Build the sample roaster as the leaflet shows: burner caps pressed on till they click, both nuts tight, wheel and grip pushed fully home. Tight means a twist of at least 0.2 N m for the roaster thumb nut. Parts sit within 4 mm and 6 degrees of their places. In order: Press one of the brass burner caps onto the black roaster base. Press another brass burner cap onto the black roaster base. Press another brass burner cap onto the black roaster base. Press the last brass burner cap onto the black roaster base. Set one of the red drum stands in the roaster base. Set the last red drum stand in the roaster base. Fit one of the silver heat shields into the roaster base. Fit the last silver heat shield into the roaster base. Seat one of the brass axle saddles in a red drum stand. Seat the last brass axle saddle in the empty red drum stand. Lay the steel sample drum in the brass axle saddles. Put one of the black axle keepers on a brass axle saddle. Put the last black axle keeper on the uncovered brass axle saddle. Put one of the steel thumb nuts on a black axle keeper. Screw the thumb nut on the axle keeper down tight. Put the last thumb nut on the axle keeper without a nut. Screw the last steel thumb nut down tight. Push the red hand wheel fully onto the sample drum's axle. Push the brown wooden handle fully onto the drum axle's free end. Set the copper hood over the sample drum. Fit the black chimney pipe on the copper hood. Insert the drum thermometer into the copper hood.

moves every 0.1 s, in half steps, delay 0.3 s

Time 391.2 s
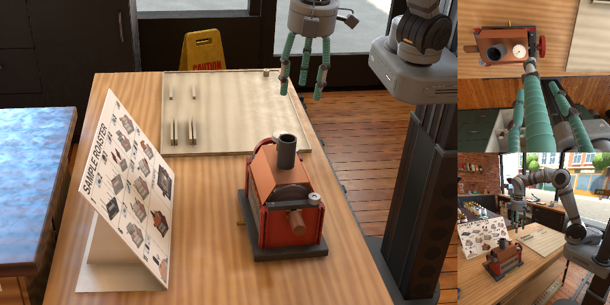C533 R544636531494600499425496566070e599555562

done
